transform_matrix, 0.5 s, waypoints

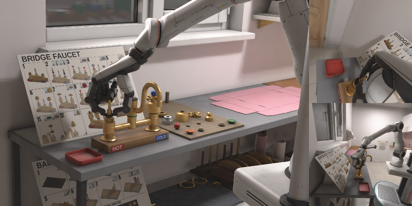R 515 436 105, -8 4 -100, 45 89 0, 10, tips 24 43 155, 25 85 157, 9 62 95, -14 59 84, -31 58 76. Base. Camera -927 921 559, 88 -39 -26, -39 -92 4
matrix: -0.889 0.451 -0.082 0.515 0.449 0.892 0.043 0.436 0.093 0.001 -0.996 0.105; gripper: 0.010; thumb: 0.024 0.043 0.155; index: 0.025 0.085 0.157; middle: 0.009 0.062 0.095; ring: -0.014 0.059 0.084; little: -0.031 0.058 0.076
base: 0.000 0.000 0.000

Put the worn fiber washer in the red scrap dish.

matrix: -0.888 0.452 -0.085 0.508 0.450 0.892 0.042 0.465 0.095 -0.001 -0.995 0.175; gripper: 0.000; thumb: 0.025 0.047 0.153; index: 0.026 0.082 0.155; little: -0.030 0.058 0.076
